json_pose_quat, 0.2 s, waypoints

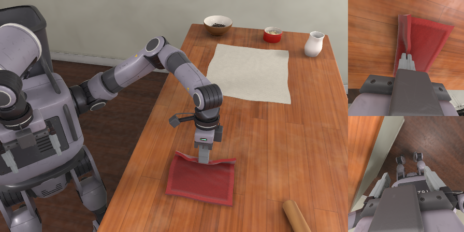R 341 16 1226, 0 0 -100, 0 -100 0, 94. L 483 431 1108, 9 -7 -99, 72 -69 11, 2. Camera 952 53 1790, -65 39 -65, 52 85 -2
{"right": {"position": [0.341, 0.016, 1.226], "rotation": [0.001, -1.000, 0.000, -0.001], "gripper": 0.094}, "left": {"position": [0.483, 0.431, 1.108], "rotation": [0.048, 0.918, 0.393, 0.026], "gripper": 0.002}}

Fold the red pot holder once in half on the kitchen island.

{"left": {"position": [0.510, 0.404, 1.108], "rotation": [0.051, 0.918, 0.394, 0.024], "gripper": 0.000}}
